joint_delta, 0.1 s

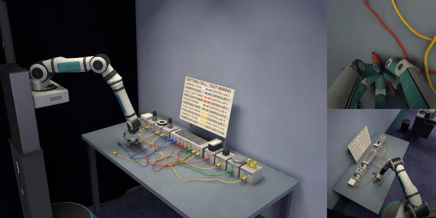R joints 43 76 83 52 50 26, 517 -214 837, 26 59 -77, -30 -71 -64, 6, tips 0 -11 146, 11 -5 146, 8 7 145, -7 7 145, -10 -4 146. Torso joints 878. Base. Camera -466 -1829 1748, 58 74 -34, 79 -62 0

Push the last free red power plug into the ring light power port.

R500500500499502501494t500501500i498502499m498501500r502501500l501501499 B500500500
